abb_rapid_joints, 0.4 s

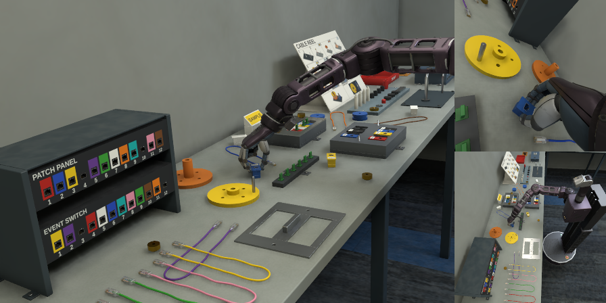R joints 91 22 -114 70 81 -35 29, 636 -45 26, -1 -1 -100, 88 48 -1, 20, tips 13 24 104, 20 56 105, 5 56 105, -8 34 54, -18 33 49. Torso joints 643. Base. Camera 132 1207 529, 40 -86 -32, -91 -40 -8
MoveAbsJ [90.9,22.4,-113.6,69.8,81.4,-34.8,28.6], vmax, fine, tool0;
g_MoveTo 19.9;
Set_thumb [12.7,23.7,103.8];
Set_index [19.5,56.1,105.1];
Set_middle [5.4,56.2,105.1];
Set_ring [-8.1,33.5,54.4];
Set_little [-17.9,32.7,49.1];
Set_torso [642.8];
Set_base [0.0,0.0,0.0];

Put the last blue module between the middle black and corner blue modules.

MoveAbsJ [90.9,22.4,-113.6,69.8,81.3,-34.7,28.7], vmax, fine, tool0;
g_MoveTo 2.7;
Set_thumb [13.7,37.1,99.7];
Set_index [18.4,48.4,102.7];
Set_middle [5.4,48.9,102.8];
Set_ring [-8.0,34.5,50.7];
Set_little [-17.0,33.7,46.4];
